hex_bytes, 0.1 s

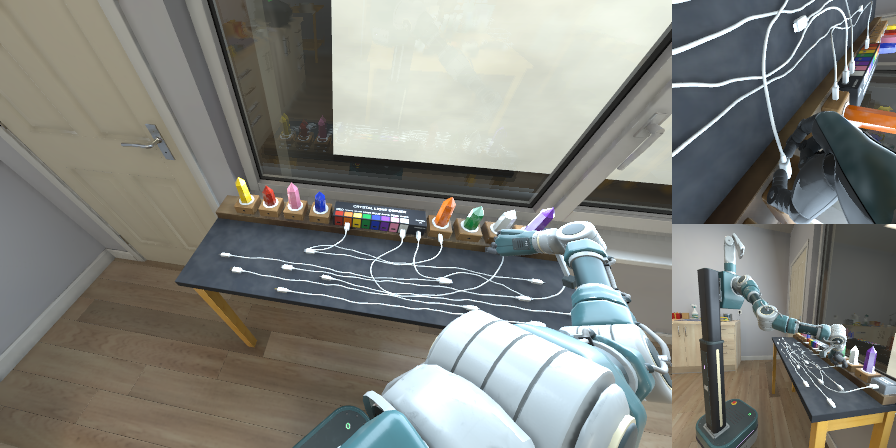R 533 642 469, 27 76 59, -96 26 10, 7, tips 19 31 107, 19 62 108, 7 45 63, -10 43 56, -22 42 51. Base. Head -35 48. Camera 693, 0 75 67, 100 0 0

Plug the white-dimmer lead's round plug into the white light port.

81C8047E4822825827E7980080080080080080080080080080180681F80C7EC82C800800800800800
